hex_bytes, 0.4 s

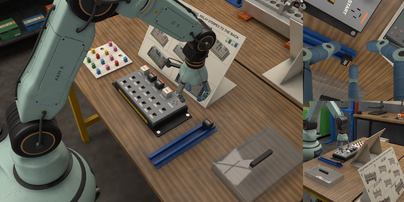R 133 737 667, 1 100 2, 82 -2 57, 49, tips 0 -32 146, 28 16 146, -28 16 146. Base. Camera 861, 0 76 66, 100 0 0

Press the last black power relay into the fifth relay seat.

4868AFA038147FE7FFA7D800800800800800800800800800800800800
